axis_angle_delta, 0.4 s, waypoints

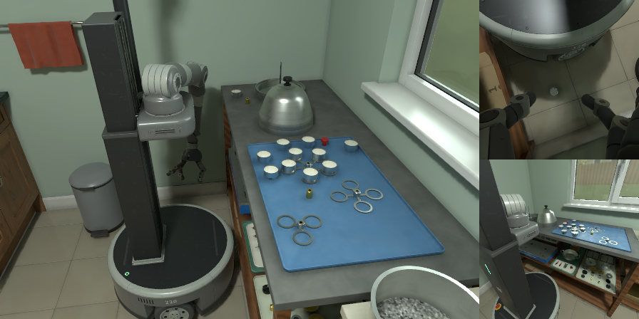R 111 413 337, -13 -32 -94, -92 38 0, 80, tips 0 -52 176, 30 125 156, 0 50 178, -30 125 156. Base. Camera 178 -1257 1508, 11 84 -54, 99 -14 -2

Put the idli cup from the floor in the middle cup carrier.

position: 0.1 0.0 -9.9; rotation: 0.95 -0.29 -0.09 0.1; gripper: 8.0; thumb: 0.0 0.0 0.0; index: 0.0 0.1 -0.1; middle: 0.0 0.0 0.0; ring: 0.0 0.0 0.1
base: 0.0 0.0 0.0
